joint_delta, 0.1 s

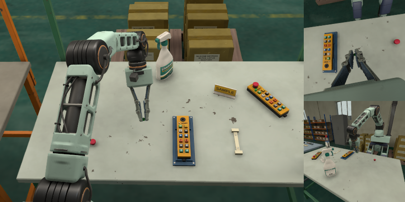R joints 5 59 -12 67 -2 84 -23, 507 -147 105, -50 -9 -86, -18 98 0, 9. Torso joints 321. Base. Camera -329 -241 1085, 68 5 -73, 4 -100 -3

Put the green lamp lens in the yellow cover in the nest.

R540532495435480521448498
